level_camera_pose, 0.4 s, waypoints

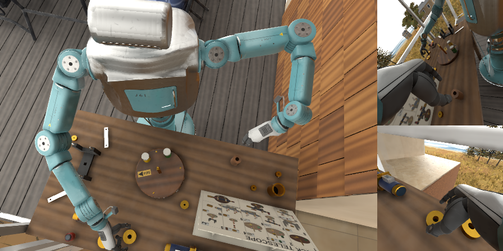R -229 1067 -102, 55 84 -2, -4 0 -100, 46, tips 15 5 124, 15 89 125, 6 43 74. L 274 898 271, -1 100 0, 90 1 43, 29, tips 15 -17 124, 15 -78 125, 6 -43 74. Base. Camera 1122, 2 94 34, 100 -2 0
R443767224555584498496500400046t500500500i500500500m500500500 L568724318499600500590501543029t500500500i500500500m500500500 B500500500

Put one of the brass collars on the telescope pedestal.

R443774225555584498496500400037t500509500i500492500m500500499 L568724318499600500590501543028i500501500
